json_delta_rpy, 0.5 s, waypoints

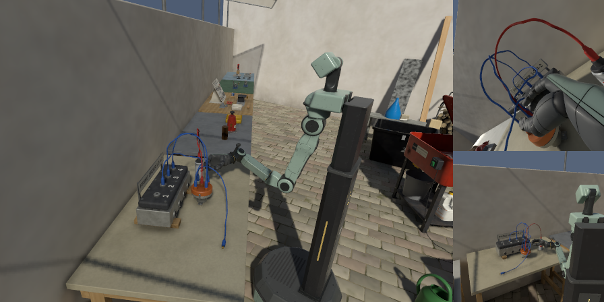R 495 330 178, -44 89 -6, 89 45 8, 26, tips 19 34 149, 31 79 150, 8 79 150, -14 49 79. Base. Camera -307 1398 870, 51 -76 -40, -82 -57 4

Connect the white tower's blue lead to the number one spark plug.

{"arm": {"position": {"x": -115.5, "y": 11.0, "z": -2.7}, "rotation": {"roll": -18.6, "pitch": -8.2, "yaw": 0.5}, "thumb": {"thumb_x": 0.4, "thumb_y": -0.7, "thumb_z": 0.1}, "index": {"index_x": 0.0, "index_y": 0.3, "index_z": -0.2}, "middle": {"middle_x": 0.0, "middle_y": 0.8, "middle_z": -0.4}, "ring": {"ring_x": 0.0, "ring_y": 0.0, "ring_z": 0.1}}, "base": {"forward": -0.1, "left": 0.0, "turn_left": 0.0}}
